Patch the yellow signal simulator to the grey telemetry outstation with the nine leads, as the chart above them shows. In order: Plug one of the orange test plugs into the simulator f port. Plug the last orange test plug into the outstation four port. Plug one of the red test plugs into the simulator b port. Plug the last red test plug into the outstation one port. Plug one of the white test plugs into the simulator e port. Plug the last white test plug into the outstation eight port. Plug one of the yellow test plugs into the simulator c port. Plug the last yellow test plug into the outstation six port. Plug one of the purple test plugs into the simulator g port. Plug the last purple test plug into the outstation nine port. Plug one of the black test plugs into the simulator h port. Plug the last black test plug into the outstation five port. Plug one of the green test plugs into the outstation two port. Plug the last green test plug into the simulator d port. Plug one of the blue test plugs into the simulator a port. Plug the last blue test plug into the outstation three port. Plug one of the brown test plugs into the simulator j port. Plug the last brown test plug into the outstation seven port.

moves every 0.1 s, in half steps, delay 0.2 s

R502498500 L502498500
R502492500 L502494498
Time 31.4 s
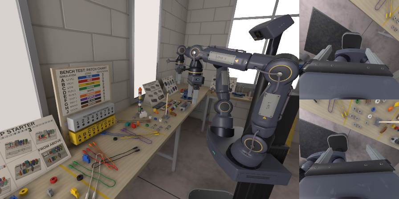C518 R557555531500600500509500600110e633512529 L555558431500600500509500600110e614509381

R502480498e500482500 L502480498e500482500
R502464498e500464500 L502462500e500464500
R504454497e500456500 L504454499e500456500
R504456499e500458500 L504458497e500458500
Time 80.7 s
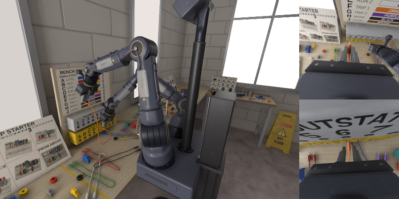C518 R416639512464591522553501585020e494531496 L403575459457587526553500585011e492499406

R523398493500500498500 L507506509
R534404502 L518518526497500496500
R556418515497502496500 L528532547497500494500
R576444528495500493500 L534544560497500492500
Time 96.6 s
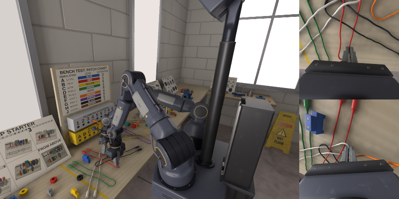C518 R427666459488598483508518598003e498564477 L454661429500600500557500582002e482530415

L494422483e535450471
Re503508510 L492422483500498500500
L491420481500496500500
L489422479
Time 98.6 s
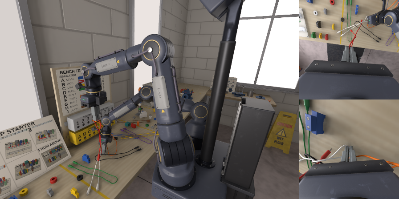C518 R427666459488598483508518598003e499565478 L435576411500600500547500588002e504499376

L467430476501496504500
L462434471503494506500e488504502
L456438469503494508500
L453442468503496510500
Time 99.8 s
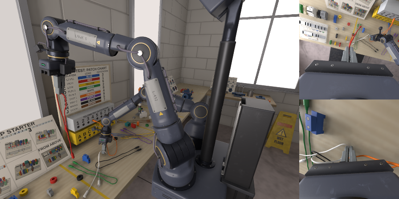C518 R427666459488598484508517598003e499565478 L408541392484599506537500593002e493501373

hold
hold
hold
hold
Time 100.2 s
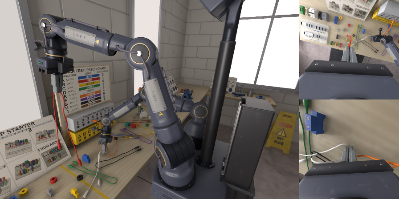C518 R427666459488598484508517598003e499565478 L408541392484599506537500593002e492502373

hold
L504498501
hold
hold
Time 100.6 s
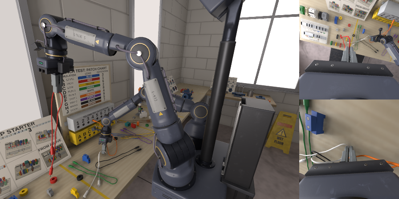C518 R427666459488598484508517598003e499565478 L408541392484599506537500593002e492502373

hold
L504498499
hold
hold
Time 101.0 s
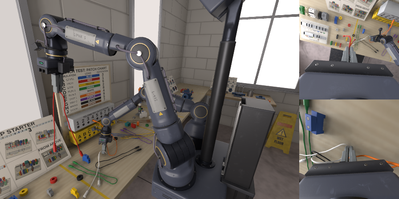C518 R427666459488598484508517598003e499565478 L408541393484599506537500593002e492502373

hold
hold
hold
hold
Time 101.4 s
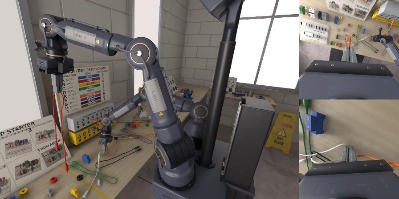C518 R427666459488598484508517598003e499565478 L408541393484599506537500593002e493502373

hold
hold
hold
hold
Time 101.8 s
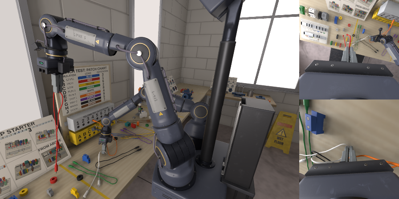C518 R427666459488598484508517598003e499565478 L408541393484599506537500593002e493502373

hold
hold
hold
hold
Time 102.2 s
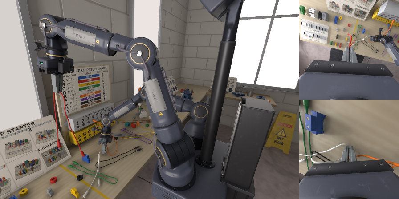C518 R427666459488598484508517598003e499565478 L408541393484599506537500593002e493502373

hold
hold
hold
hold
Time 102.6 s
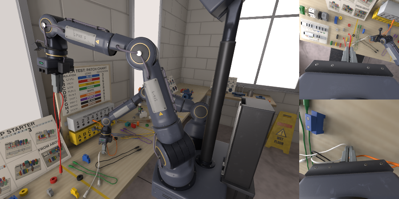C518 R427666459488598484508517598003e499565478 L408541393484599506537500593002e493502373

hold
hold
hold
hold
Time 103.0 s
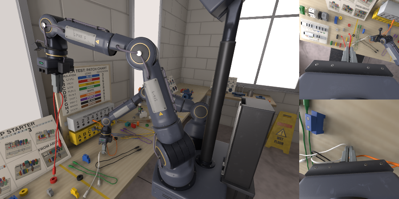C518 R427666459488598484508517598003e499565478 L408541393484599506537500593002e493502373

hold
hold
hold
hold
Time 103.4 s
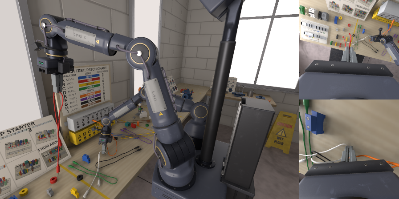C518 R427666459488598484508517598003e499565478 L408541393484599506537500593002e493502373

hold
hold
hold
hold
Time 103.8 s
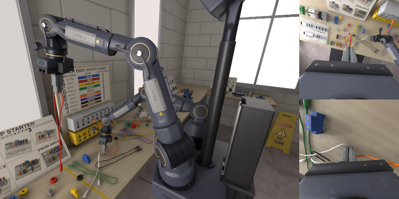C518 R427666459488598484508517598003e499565478 L408541393484599506537500593002e493502373

hold
hold
hold
hold
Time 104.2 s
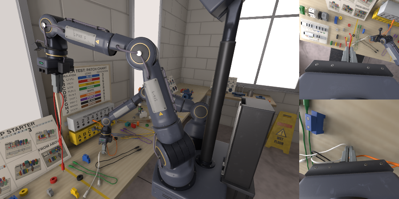C518 R427666459488598484508517598003e499565478 L408541393484599506537500593002e493502373

hold
hold
hold
hold
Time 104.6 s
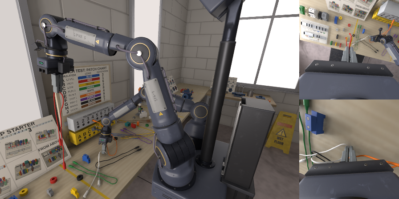C518 R427666459488598484508517598003e499565478 L408541393484599506537500593002e493502373

hold
hold
hold
hold
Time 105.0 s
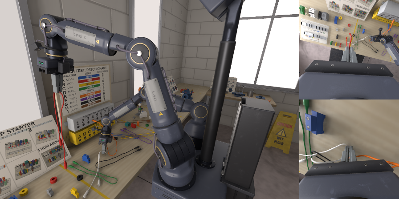C518 R427666459488598484508517598003e499565478 L408541393484599506537500593002e493502373

hold
hold
hold
hold
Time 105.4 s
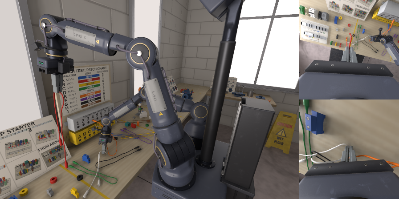C518 R427666459488598484508517598003e499565478 L408541393484599506537500593002e493502373

hold
hold
hold
hold
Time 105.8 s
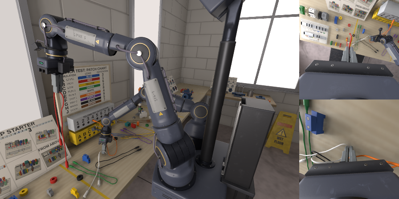C518 R427666459488598484508517598003e499565478 L408541393484599506537500593002e493502373

hold
hold
hold
hold
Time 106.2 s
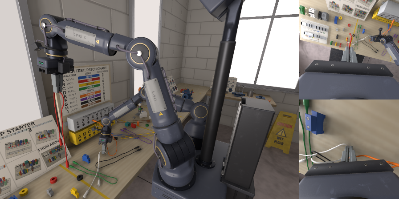C518 R427666459488598484508517598003e499565478 L408541393484599506537500593002e493502373

R509478491508502499500
R518456482516504500500
R523438475518506500500
R526428470518508500500
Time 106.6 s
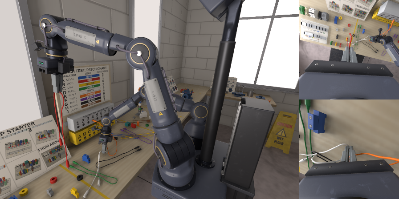C518 R429660456488599491510510599003e499559475 L408541393484599506537500593002e493502373

R526424470514508500500
R524422471510506501500
R523422473504508501500
R523422473503508504500
